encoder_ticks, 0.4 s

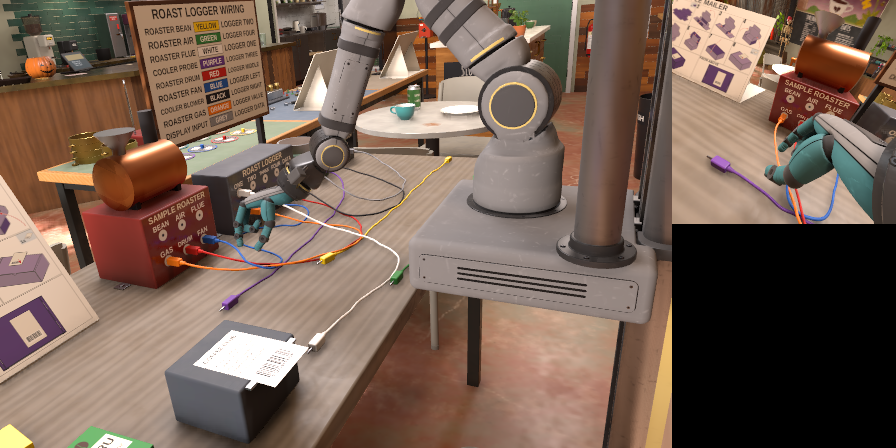R joints 2 33 8 127 -34 -31 48, 487 137 80, 8 49 -87, 99 1 10, 14, tips 13 21 104, 12 58 105, 5 36 62. Torso joints 583. Base. Camera -60 822 448, 44 -82 -37, -89 -45 -8
2073,2423,2144,3494,1660,1696,2597,14,13,21,104,12,58,105,5,36,62,583,0,0,2048

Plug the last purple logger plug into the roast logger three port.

2030,2426,2160,3523,1808,1697,2627,14,13,21,104,12,58,105,5,36,62,583,0,0,2048
